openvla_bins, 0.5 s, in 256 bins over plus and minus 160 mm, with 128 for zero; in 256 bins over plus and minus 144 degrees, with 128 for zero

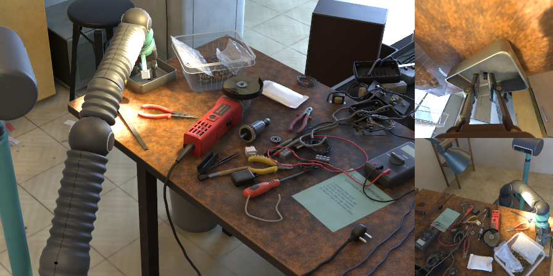R -173 -194 2046, 7 49 87, -98 18 -2, 17. Camera 1095, 2 -80 -59

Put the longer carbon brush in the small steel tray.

122 98 65 130 128 127 139
